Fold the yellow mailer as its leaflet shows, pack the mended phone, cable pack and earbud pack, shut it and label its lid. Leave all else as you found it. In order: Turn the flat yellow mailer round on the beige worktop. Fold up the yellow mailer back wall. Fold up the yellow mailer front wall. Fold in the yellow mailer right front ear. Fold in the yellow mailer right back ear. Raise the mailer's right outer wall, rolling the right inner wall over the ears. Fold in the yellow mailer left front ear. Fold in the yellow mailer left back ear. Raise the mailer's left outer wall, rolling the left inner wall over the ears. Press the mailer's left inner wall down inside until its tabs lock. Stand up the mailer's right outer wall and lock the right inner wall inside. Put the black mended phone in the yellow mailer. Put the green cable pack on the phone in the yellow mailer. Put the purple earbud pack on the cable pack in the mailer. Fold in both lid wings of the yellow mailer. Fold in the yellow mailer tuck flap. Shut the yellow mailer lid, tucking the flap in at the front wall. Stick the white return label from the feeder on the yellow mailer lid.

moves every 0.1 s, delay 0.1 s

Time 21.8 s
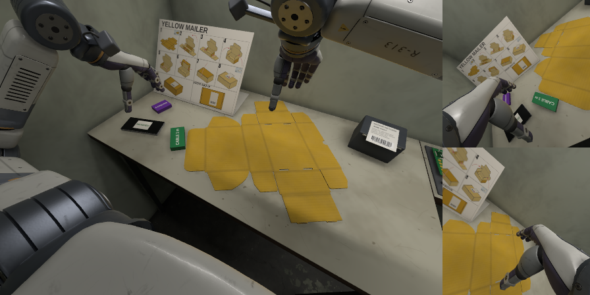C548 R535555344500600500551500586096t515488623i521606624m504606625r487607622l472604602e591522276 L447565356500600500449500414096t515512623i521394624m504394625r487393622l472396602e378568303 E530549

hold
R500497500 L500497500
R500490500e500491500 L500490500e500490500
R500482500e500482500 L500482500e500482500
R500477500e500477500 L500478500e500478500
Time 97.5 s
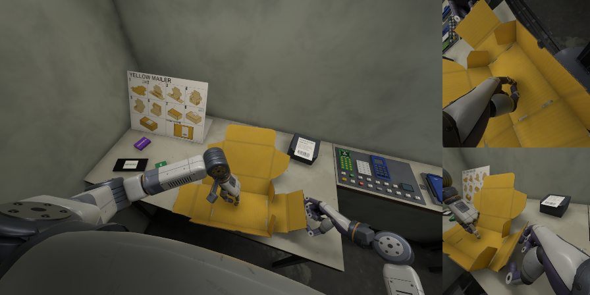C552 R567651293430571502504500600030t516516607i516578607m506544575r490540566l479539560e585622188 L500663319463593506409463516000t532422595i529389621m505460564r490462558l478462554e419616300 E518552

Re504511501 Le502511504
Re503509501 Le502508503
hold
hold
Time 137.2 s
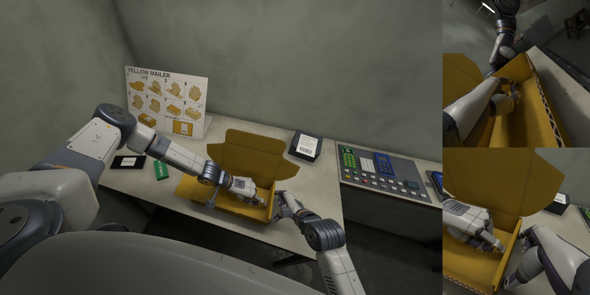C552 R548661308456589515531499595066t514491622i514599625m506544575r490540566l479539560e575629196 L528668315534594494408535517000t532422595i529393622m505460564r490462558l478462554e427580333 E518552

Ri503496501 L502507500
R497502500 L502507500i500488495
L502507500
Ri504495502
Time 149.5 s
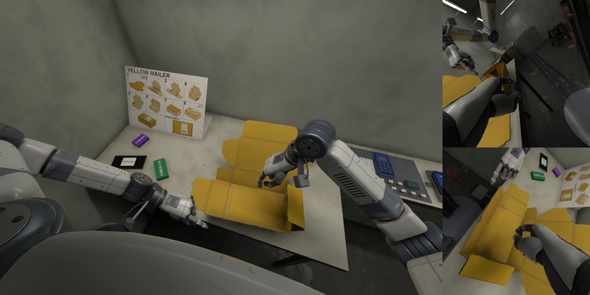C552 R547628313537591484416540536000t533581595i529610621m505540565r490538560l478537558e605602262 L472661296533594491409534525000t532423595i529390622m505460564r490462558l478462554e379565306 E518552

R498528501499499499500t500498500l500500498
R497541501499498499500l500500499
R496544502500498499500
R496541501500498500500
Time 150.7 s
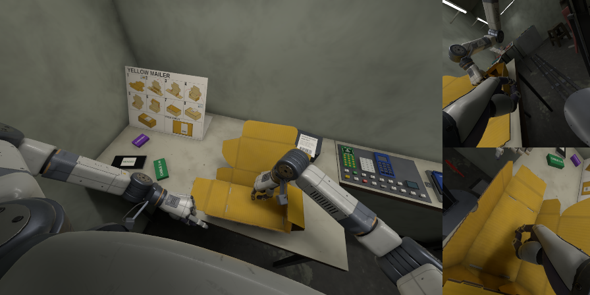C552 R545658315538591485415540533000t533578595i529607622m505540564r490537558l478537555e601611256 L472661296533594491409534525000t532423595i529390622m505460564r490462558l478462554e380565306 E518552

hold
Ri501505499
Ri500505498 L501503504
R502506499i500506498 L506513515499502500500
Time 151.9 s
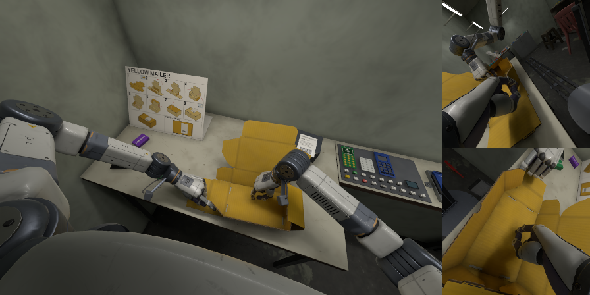C552 R545658315537592485414540533000t533578595i529608622m505540564r490537558l478537555e601611255 L481663315532594487413535535000t532423595i530391622m505460564r490462558l478462554e393567320 E518552

Ri501509496 L528495506501500503500i498498499
L528495499502499506500
Ri501510496 L528495493504500509500
L525496487505500512500
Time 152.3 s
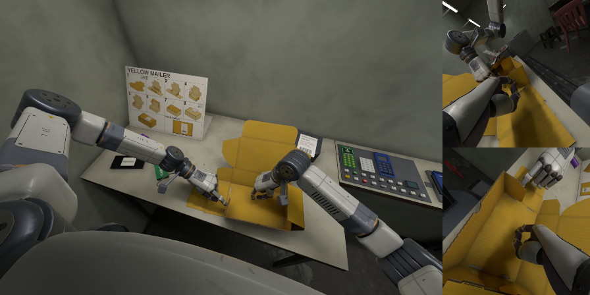C552 R545658315537592485415540533000t533578595i529608622m505540564r490537558l478537555e602611255 L493661316526596489412528537000t532423595i528391621m505460564r490462558l478462554e406563330 E518552

L521497484505500513500
L515499484505500511500i500498499
Ri500510496 L509501486504500508500
L503501491
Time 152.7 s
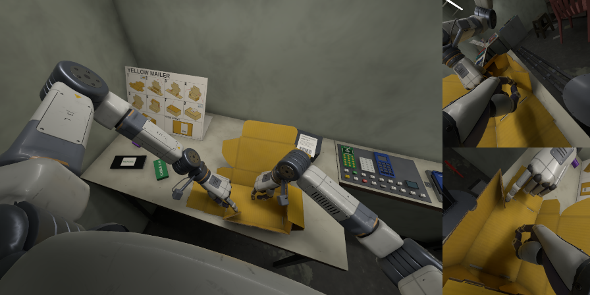C552 R545658315537592485414540533000t533578595i529609622m505540564r490537558l478537555e601611255 L500660311511599495409512539000t532423595i528391621m505460564r490462558l478462554e420554337 E518552

L498501500499500499500i501499500
L489502514495499491500
Ri501510495 L477503524493498484500
L464505522494496484500i501500500
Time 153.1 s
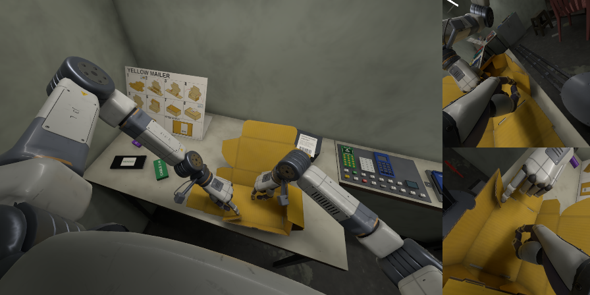C552 R545658315537592485414539533000t533578595i529610622m505540564r490537558l478537555e601611255 L499660312516599493409517537000t532423595i528389621m505460564r490462558l478462554e410560333 E518552

L457505517496493487500
L457503519498490492500i500501500
Ri500511496 L458501527499489496500
L464501536499488498500
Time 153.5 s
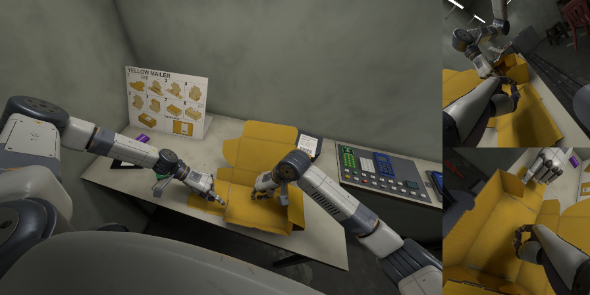C552 R545658315537592485415540533000t533578595i529609621m505540564r490537558l478537555e602611255 L483661320532594491409533526000t532423595i529390621m505460564r490462558l478462554e390566318 E518552

Ri501510496 L471503542499488499500
Ri501511495 L482506547500489500500
L492508548500490501500
L502509544500493501500
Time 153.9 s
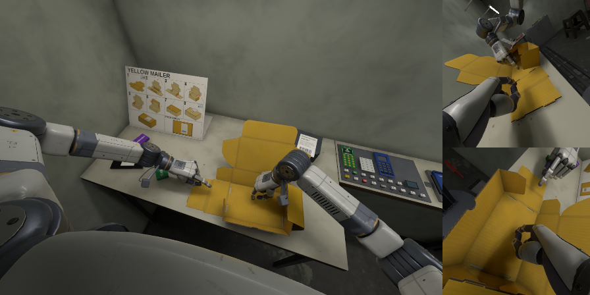C552 R545658315537592485415540533000t533578595i528609622m505540564r490537558l478537555e602611255 L473662337534594496407535511000t532423595i529390621m505460564r490462558l478462554e388567316 E518552

L508509537500495500500
L513508529500497500500
L515508521500498500500
L519508511
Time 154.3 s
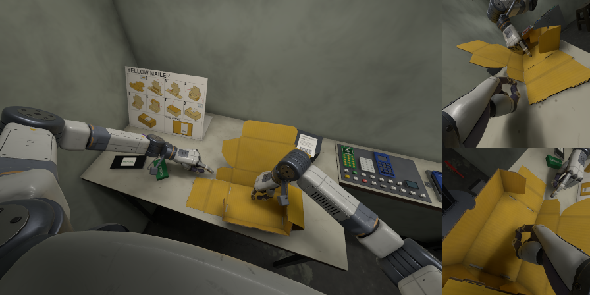C552 R545658315537592485414540533000t533578595i529609622m505540564r490537558l478537555e601611255 L476665351534594498406534505000t532423595i528390621m505460564r490462558l478462554e395571321 E518552

L521507502
Ri501512495 L518504496500502500500
L512501493500504499500
L505497487500507498500e502496503
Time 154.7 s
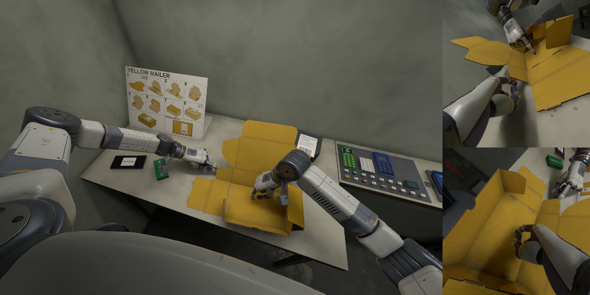C552 R545658315537592485414540533000t533578595i529609622m505540564r490537558l478537555e601611255 L484667351534594497406534506000t532423595i528390621m505460564r490462558l478462554e400574323 E518552

Ri501513494 L500494480500508498500i500501501
L500492476500506499500
Ri501512494 L503492474500501500500i501500501
Ri501510494 L507492472500493502500i501499500
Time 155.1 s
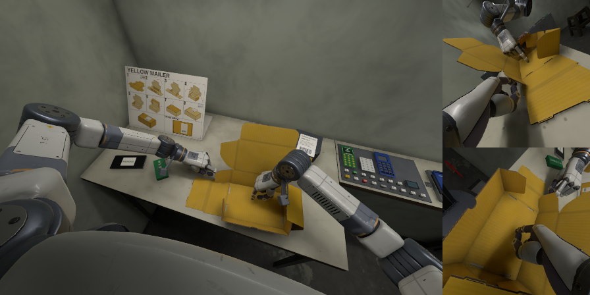C552 R545658314537592485414540533000t533578595i529613621m505540564r490537558l478537555e601611255 L485664342536593495408536514000t532423595i528392622m505460564r490462558l478462554e397571322 E518552

L510493470500486502500
Ri501510494 L514495471500481502500i502498499
Ri500508495 L516497473500478502500i502498499
Ri500506496 L520498478499479504500
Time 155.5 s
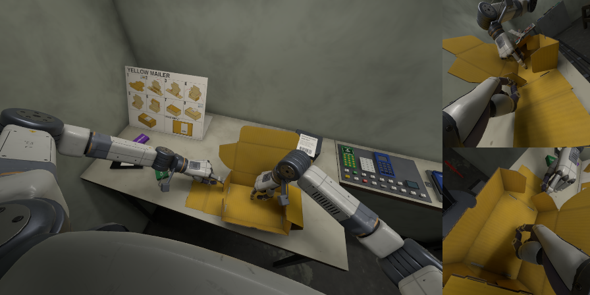C552 R545658315537592485414540533000t533578595i529613620m505540564r490537558l478537555e601611255 L490662331533594502406533494000t532423595i528392622m505460564r490462558l478462554e389574314 E518552

Ri500508496 L524499483498481507500i502498499
Ri501508496 L527502493499487505500i501497498
Ri501508497 L527507501500493502500
Ri501507497 L522510508
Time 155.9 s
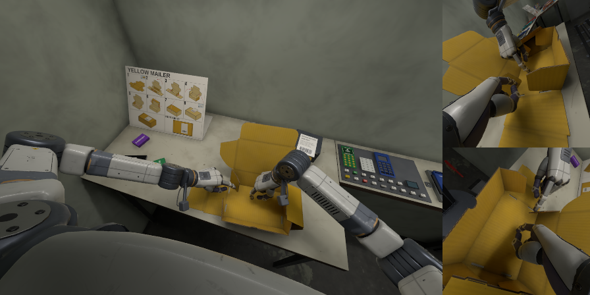C552 R545658315537592485415540533000t533578595i529613619m505540564r490537558l478537555e601611255 L499662325526596507408527472000t532423595i530391621m505460564r490462558l478462554e392584312 E518552

L517510511500500499500
Ri501505498 L510507510
L503503505
L490496496500500501500i499500500
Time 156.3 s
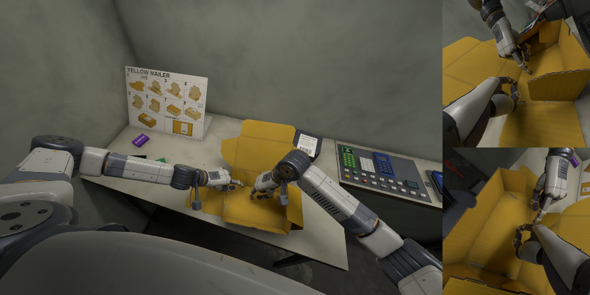C552 R545658314537592485414540533000t533578595i529613619m505540564r490537558l478537555e601611255 L505665328526596508408527472000t532423595i530389620m505460564r490462558l478462554e397588314 E518552

Ri500504499 L476490490500500502500
L467490494500505499500
Ri500503499 L463494503501510494500i499501501
Ri500501500 L458495504501507493500
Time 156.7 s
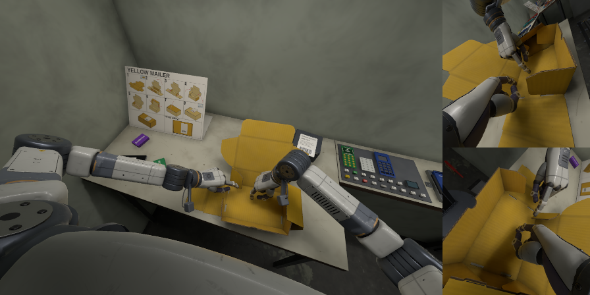C552 R545658315537592485414540533000t533578595i529613620m505540564r490537558l478537555e601611255 L495661326527596507407528476000t532423595i529389620m505460564r490462558l478462554e388580310 E518552

L453494497501500495500
Ri500501500 L456491492500494498500
L464492491499491501500
L471492491497488503500
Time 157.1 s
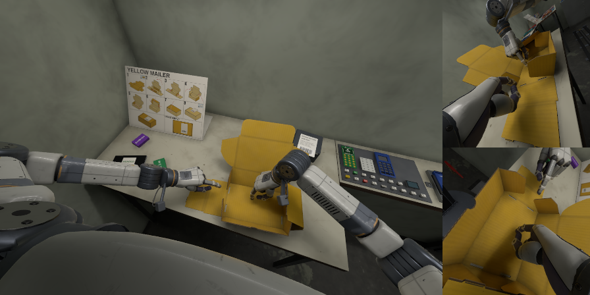C552 R545658315537592485414539533000t533578595i529611621m505540564r490537558l478537555e602611255 L480659325533594508409534477000t532423595i529390621m505460564r490462558l478462554e377575298 E518552

Ri500501500 L477493491494484505500
L482493492492481507500
L486494492490479508500
L488494493489477508500e497490498
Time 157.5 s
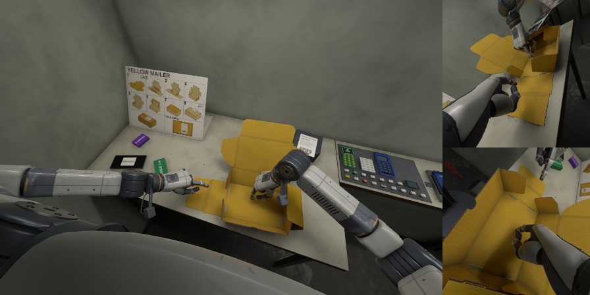C552 R545658315537592485414539533000t533578595i529611621m505540564r490537558l478537555e601611255 L469655321525597508414526456000t532423595i528390621m505460564r490462558l478462554e370571287 E518552

L490494494488477506500
Ri500500499 L491494496487478505500
L491495496486478504500
Ri500501499 L492494498486479504500
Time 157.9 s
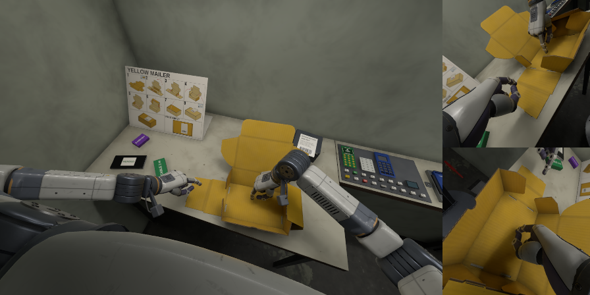C552 R545658315537592485414539533000t533578595i529611621m505540564r490537558l478537555e601611255 L464653317515599495434506425000t532423595i528390621m505460564r490462558l478462554e369567287 E518552

Ri500500501 L492494499486479502500
Ri500500501 L492494499486479501500
L491495501486479500500
L492495502488481499500
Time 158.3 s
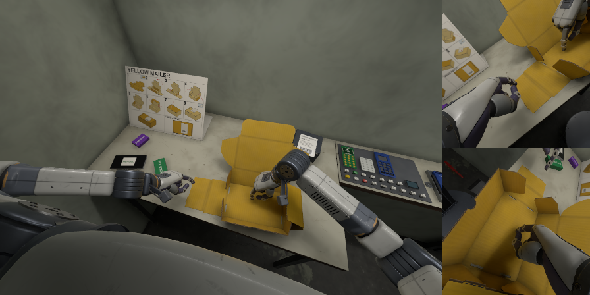C552 R545658315537592485414539533000t533578595i529611621m505540564r490537558l478537555e601611255 L460650316516597480460488409000t532423595i528390621m505460564r490462558l478462554e369565287 E518552

Ri500501499 L495497502492488499500
L498499501
Ri500500499
Ri500499500
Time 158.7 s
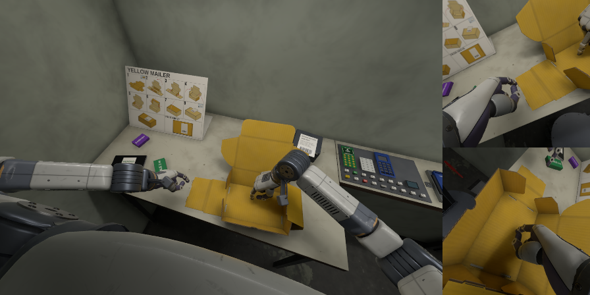C552 R545658315537592485414539533000t533578595i529611621m505540564r490537558l478537555e601611255 L459649316520594474473480406000t532423595i528390621m505460564r490462558l478462554e369563287 E518552

L501501501500500500500
hold
Ri500498501 Le499503497
Le499506494
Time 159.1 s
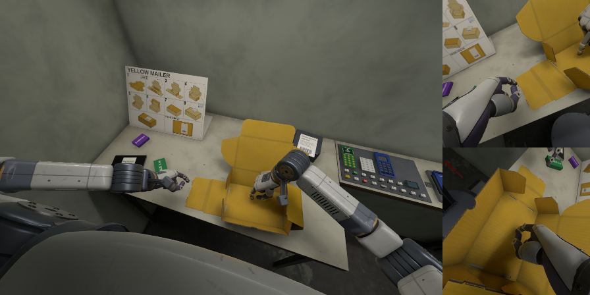C552 R545658315537592485414539533000t533578595i529611620m505540564r490537558l478537555e601611255 L459649316520594474473480406000t532423595i528390621m505460564r490462558l478462554e369564287 E518552

L500500500e498508491
Ri500497502 Le498508491
Le499510490
Le499511489
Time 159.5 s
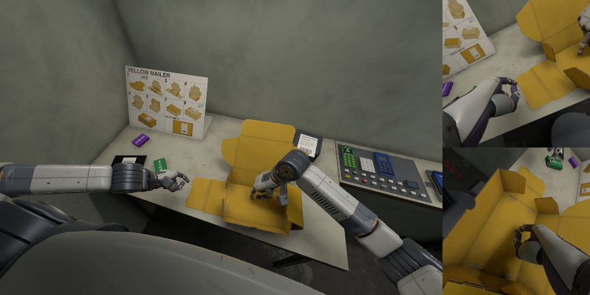C552 R544658315537592486414539533000t533578595i529610621m505540564r490537558l478537555e601611255 L459649316520594474473480406000t532423595i528390621m505460564r490462558l478462554e368567283 E518552

Le499514486
Le500518483
Le500522478
Ri499498501 Le502526475
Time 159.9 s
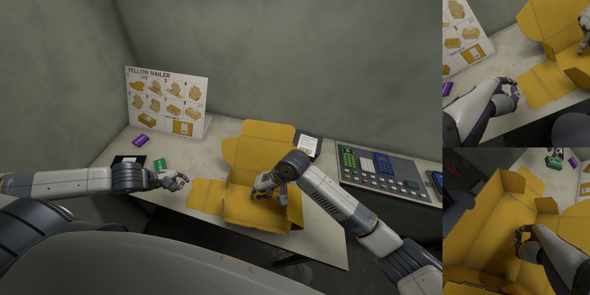C552 R544658315536592486414539533000t533578595i529610622m505540564r490537558l478537555e601611255 L459649316520594474473480406000t532423595i528390621m505460564r490462558l478462554e368574276 E518552

Le504529472
Le508533470
Ri500499500 Le511535468
Le515537467
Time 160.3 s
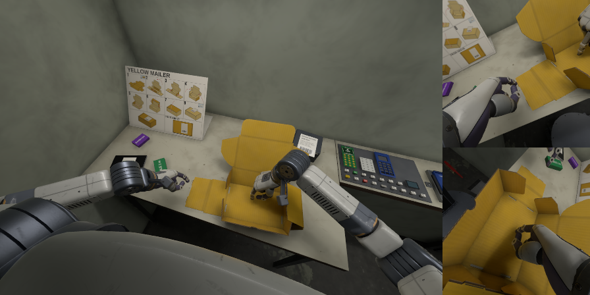C552 R544658315536592486414539533000t533578595i529610622m505540564r490537558l478537555e601611255 L459648316520594474473480406000t532423595i528390621m505460564r490462558l478462554e370587264 E518552

Le519537467
Le524537467
Le528537469
Le532536471
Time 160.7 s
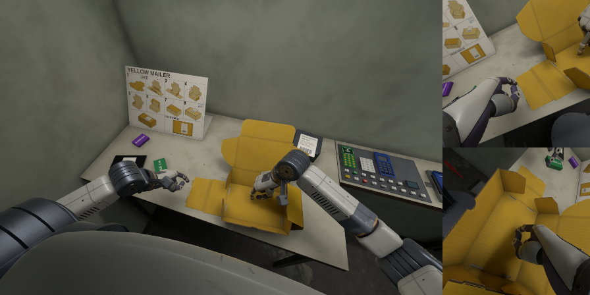C552 R544658315537592485414539533000t533578595i529610621m505540564r490537558l478537555e601611255 L459649316520594474473480406000t532423595i528390621m505460564r490462558l478462554e376598254 E518552

Le535535473
Ri500498501 Le538533475
Le527522484
hold
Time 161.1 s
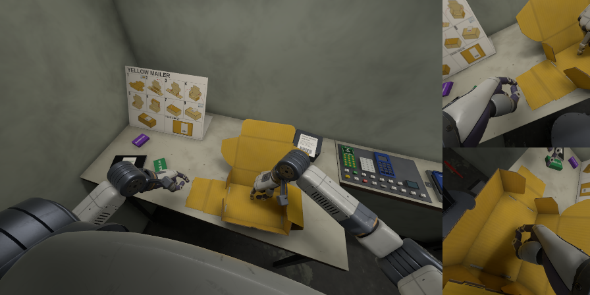C552 R544658315537592486414539533000t533578595i529610621m505540564r490537558l478537555e601611255 L459649316520594474473480406000t532423595i528390621m505460564r490462558l478462554e390612242 E518552

hold
hold
Lt500501502
Lt499515515i496501501m500499502r500500501
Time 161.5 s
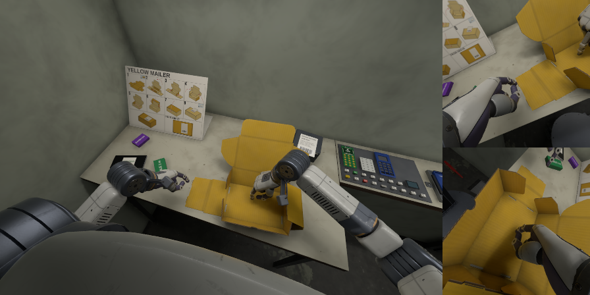C552 R544658315537592486414539533000t533578595i529610621m505540564r490537558l478537555e601611255 L459649316520594474473480406000t532423595i528390621m505460564r490462558l478462554e393615241 E518552

Lt494544530i491503502m500499505r500500502l501500501
Lt489571528i492504502m501498507r500500503l501500503
Lt487568516i492504502m501499506r500498506
Lt488550501i494502501m501498505
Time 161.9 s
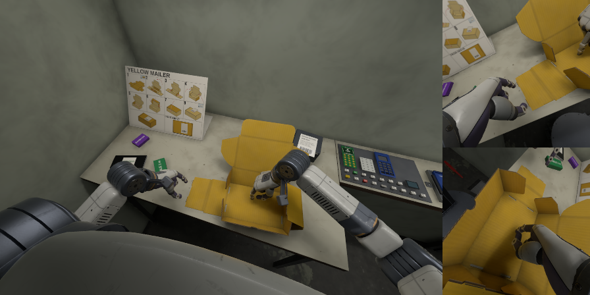C552 R544658315537592486414539533000t533578595i529610621m505540564r490537558l478537555e601611255 L459649316520594474473480406045t523485628i519393623m506458571r490462562l479462557e393615241 E518552

Ri500498500 Lt492527495m500498504l500500501
Ll501500501
Lr500500501
Ri499497501 L502502501500497501500t500487501i500511501l500499502
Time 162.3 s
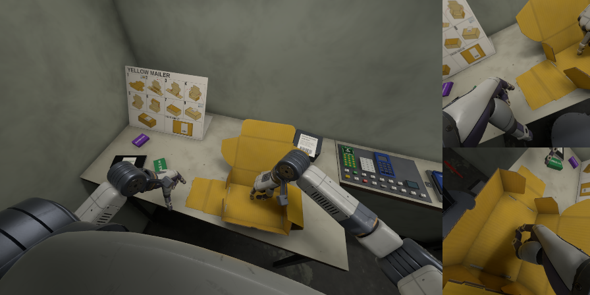C552 R544658315537592485414539533000t533578595i529610621m505540564r490537558l478537555e601611255 L459649316520594474473480406071t515512623i515395624m506456574r490460565l479462558e393614241 E518552

Ri499496501 L504504501500491502500t500483499i500512501
Ri499497501 L506506501500486503500t500484496i500513500l500499501
L507507501500484504500t500489490i500512490
Ri500498501 L507507502500484505500t500489485i500513484
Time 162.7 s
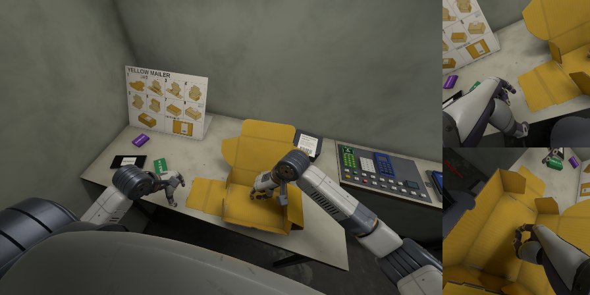C552 R544658315537592485414539533000t533578595i528610620m505540564r490537558l478537555e601611255 L460651316521595477490479403044t515493620i515412624m506456574r490460566l479461559e400619238 E518552

Ri500498502 L506507502500485505500t500495491i501510484
L506507502500485504500t500495492i500502493
Ri500496502 L506507502500485504500t500497498i500500501
L506508503499484504500t500490497i500507500m500500498r500499498l500500499
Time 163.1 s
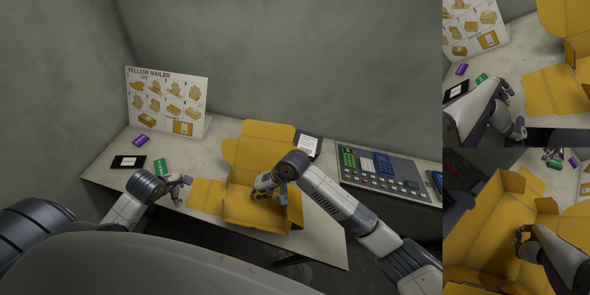C552 R544658315537592486414539533000t533578595i529610622m505540564r490537558l478537555e601611255 L463653317519596482513479403032t516485608i515421610m506456574r490460566l479461559e410624236 E518552

L506508503499484504500t500498501i501504499m500500499r500499500l501500500
L506507504499485504500t500493500i501509496m500500497r500499498l500500498
L507507503499485504500t500504499i500497498m500500501r500500501l500500501e523509504
L507507504498485504500l500500501e516507510
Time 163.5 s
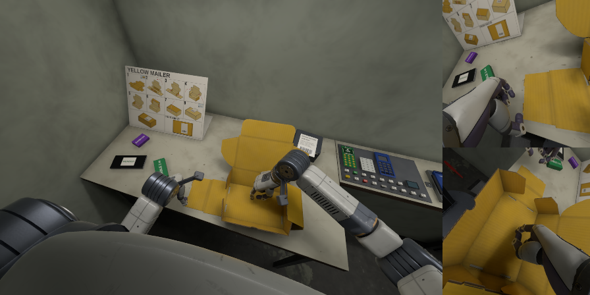C552 R544658315537592486414539533000t533578595i529610621m505540564r490537558l478537555e601611255 L465656318518597485535479409022t516479608i517428607m506456572r490459564l479461558e420629236 E518552

L506508504498484504500e509506515
L505507504498484504500e506505518
L505507504498485504500e509506516
L505507505497485503500e513506515
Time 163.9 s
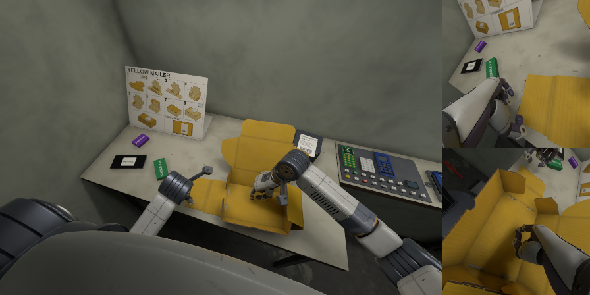C552 R544658315537592486414539533000t533578595i529610621m505540564r490537558l478537555e601611255 L467659319516598486553479418029t516484607i516423607m506456574r490460566l479461560e423631241 E518552

Ri499497501 L505508505497486503500e511506516
L505508504498487503500e508504515
L504508503498490502500
L503509502498493501500
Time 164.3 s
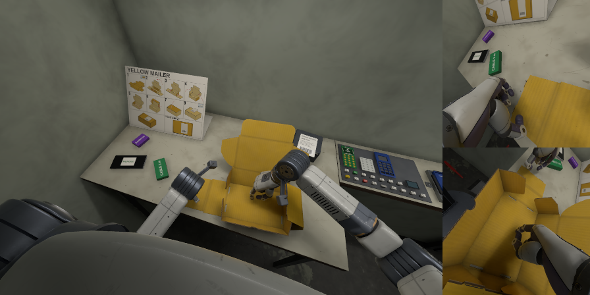C552 R544658315537592485414539533000t533578595i529610621m505540564r490537558l478537555e601611255 L469663320515598486570479431029t516484607i516423607m506456574r490460566l479461560e428633247 E518552

L502510502
L502511501
L502511500
L503508500
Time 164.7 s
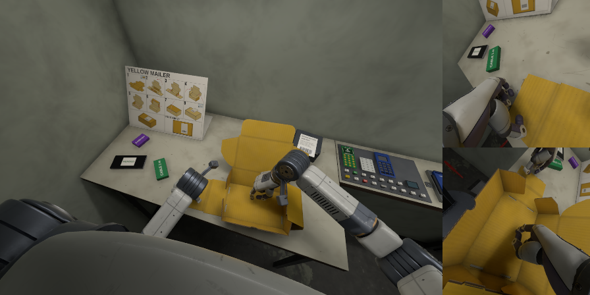C552 R544658315537592486414539533000t533578595i529610621m505540564r490537558l478537555e601611255 L469667321515598486572479434029t516484607i516423607m506456574r490460566l479461560e430633247 E518552

L506504499
Ri500497502 L509503499i500499501
L510503498
L509503499
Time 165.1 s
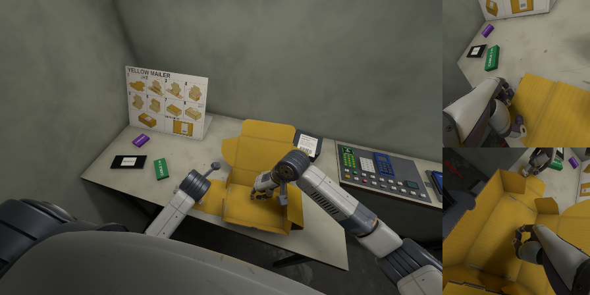C552 R544658315537592486414539533000t533578595i528610622m505540564r490537558l478537555e601611255 L472667320515598487572480434030t516484607i516422607m506456574r490460566l479461560e432634247 E518552

Ri501499501 Li500501502
L505501500
Ri501498501 L504498500i500503502
Ri501498500 L504494500i500504501
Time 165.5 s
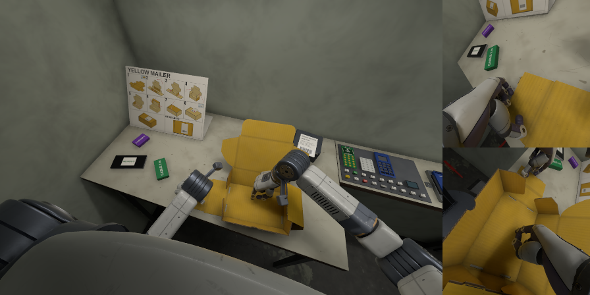C552 R545658315537592486414539534000t533578595i529609623m505540564r490537558l478537555e602611255 L473666320515598486572480434031t516484607i515419608m506456574r490460566l479461560e433634247 E518552

Ri500499500 L504490500i501505500
L504487500499502499500i501507499
Ri500500499 L505485500499503497500
L505485500497506493500i501508498e495500506
